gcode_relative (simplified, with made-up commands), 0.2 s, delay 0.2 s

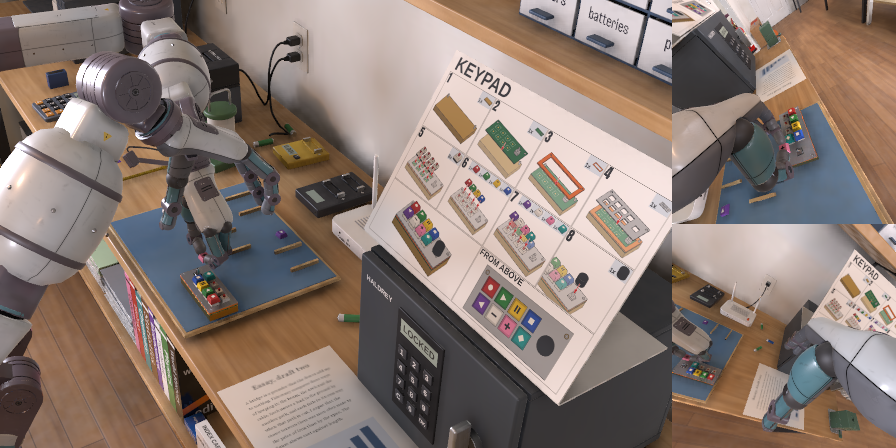R 498 -546 340, 0 0 -100, 100 0 0, 119, tips 21 -14 152, 30 130 154, 6 130 155. L 533 -315 77, -3 6 -100, -27 96 6, 4, tips 24 -39 133, 27 -72 136, 9 -55 82. Camera 243 -1536 1018, 34 75 -57, 92 -40 1

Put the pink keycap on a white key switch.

T2 G91 G1 X0.8 Y-12.9 Z-4.1 A0.0 B0.0 C0.0 S0.3
